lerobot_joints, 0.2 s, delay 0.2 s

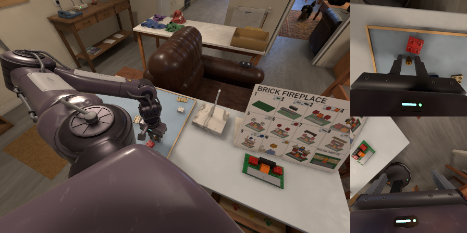R joints -23 142 32 101 -76 43 138, 471 -302 353, 3 -2 -100, -9 -100 1, 110. L joints 84 108 -113 128 -65 -16 -45, 235 413 27, 0 0 -100, -49 87 0, 30. Torso joints 769. Base. Head 54 50. Camera 99 63 635, 37 51 -77, 81 -59 0
{"right_j1.pos": -22.5, "right_j2.pos": 141.7, "right_j3.pos": 32.2, "right_j4.pos": 101.2, "right_j5.pos": -75.8, "right_j6.pos": 43.1, "right_j7.pos": 138.0, "right_grip.pos": 100, "left_j1.pos": 83.7, "left_j2.pos": 108.4, "left_j3.pos": -113.3, "left_j4.pos": 128.0, "left_j5.pos": -64.7, "left_j6.pos": -15.8, "left_j7.pos": -45.1, "left_grip.pos": 28, "t1.pos": 768.8, "forward.pos": 0.0, "left.pos": 0.0, "turn_left.pos": 0.0, "pan.pos": 53.9, "tilt.pos": 50.5}

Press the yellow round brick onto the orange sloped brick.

{"right_j1.pos": -22.6, "right_j2.pos": 141.7, "right_j3.pos": 32.2, "right_j4.pos": 101.2, "right_j5.pos": -75.8, "right_j6.pos": 43.2, "right_j7.pos": 138.0, "right_grip.pos": 100, "left_j1.pos": 83.6, "left_j2.pos": 108.3, "left_j3.pos": -113.4, "left_j4.pos": 127.9, "left_j5.pos": -64.6, "left_j6.pos": -15.8, "left_j7.pos": -45.1, "left_grip.pos": 0, "t1.pos": 768.8, "forward.pos": 0.2, "left.pos": 0.0, "turn_left.pos": 0.0, "pan.pos": 53.9, "tilt.pos": 50.4}
